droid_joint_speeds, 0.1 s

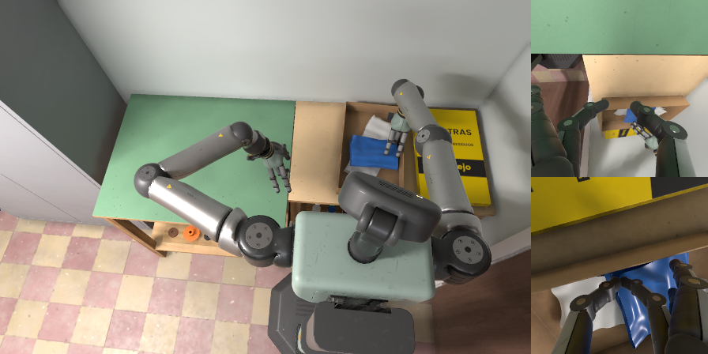R joints 86 2 -142 25 -68 52 -49, 659 -224 841, -19 4 -98, -96 19 20, 0, tips 0 -6 146, 23 77 145, 0 7 148, -23 81 144. L joints 90 70 -94 128 -61 3 -34, 450 203 972, 16 -42 -89, 98 0 18, 30, tips 0 25 145, 23 -102 129, 0 -23 147, -23 -102 129. Torso joints 754. Base. Camera -157 145 2150, 42 10 -90, 10 -99 -6

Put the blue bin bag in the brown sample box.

[-0.01, 0.10, 0.35, 0.00, -0.09, -0.31, -0.06, 1.00, 0.000, 0.000, 0.000, 0.000, 0.000, 0.000, 0.000, 0.000, 0.000, 0.000, 0.000, 0.000, 0.00, 0.00, 0.00, 0.00, 0.00, 0.00, 0.00, 0.76, 0.000, 0.000, 0.000, 0.000, 0.000, 0.000, 0.000, 0.000, 0.000, 0.000, 0.000, 0.000, 0.000, 0.000, 0.000, 0.00]
